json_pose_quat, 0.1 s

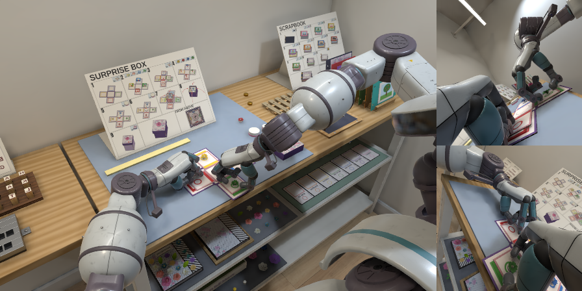R 629 74 830, 3 0 -100, 84 54 2, 20, tips 24 30 133, 25 86 135, 9 55 93. L 730 145 840, 11 -70 -70, -10 70 -71, 0, tips 29 -54 100, 26 -62 154, 9 -55 93. Base. Camera 67 549 1548, 64 -47 -61, -59 -81 0
{"right": {"position": [0.629, 0.074, 0.830], "rotation": [0.011, 0.479, 0.878, 0.006], "gripper": 0.020, "thumb": [0.024, 0.030, 0.133], "index": [0.025, 0.086, 0.135], "middle": [0.009, 0.055, 0.093]}, "left": {"position": [0.730, 0.145, 0.840], "rotation": [0.032, -0.068, 0.921, -0.383], "gripper": 0.000, "thumb": [0.029, -0.054, 0.100], "index": [0.026, -0.062, 0.154], "middle": [0.009, -0.055, 0.093]}, "base": [0.000, 0.000, 0.000]}

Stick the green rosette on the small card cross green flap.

{"right": {"position": [0.630, 0.074, 0.842], "gripper": 0.018, "thumb": [0.024, 0.032, 0.133], "index": [0.025, 0.084, 0.135]}, "left": {"position": [0.730, 0.145, 0.842], "rotation": [0.031, -0.068, 0.922, -0.381], "thumb": [0.029, -0.054, 0.099]}}
